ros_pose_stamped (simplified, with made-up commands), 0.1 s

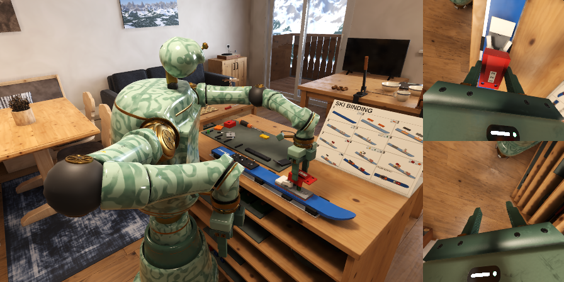R 282 -372 129, 0 0 -100, 17 98 0, 54. L 533 -22 113, 1 -3 -100, 71 71 -1, 49. Base. Camera 321 -848 653, -12 89 -44, 99 11 -4
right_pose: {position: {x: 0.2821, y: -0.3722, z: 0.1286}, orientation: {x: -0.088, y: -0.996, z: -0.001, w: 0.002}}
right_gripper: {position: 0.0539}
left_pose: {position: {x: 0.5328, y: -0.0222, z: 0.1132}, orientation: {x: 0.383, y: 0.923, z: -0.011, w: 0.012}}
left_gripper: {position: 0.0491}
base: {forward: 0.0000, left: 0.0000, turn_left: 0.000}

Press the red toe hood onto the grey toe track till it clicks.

right_pose: {position: {x: 0.2821, y: -0.3716, z: 0.1288}, orientation: {x: -0.088, y: -0.996, z: -0.001, w: 0.002}}
left_pose: {position: {x: 0.5293, y: -0.0170, z: 0.1084}, orientation: {x: 0.389, y: 0.920, z: -0.022, w: 0.042}}
left_gripper: {position: 0.0391}
base: {forward: -0.0001, left: 0.0000, turn_left: 0.000}
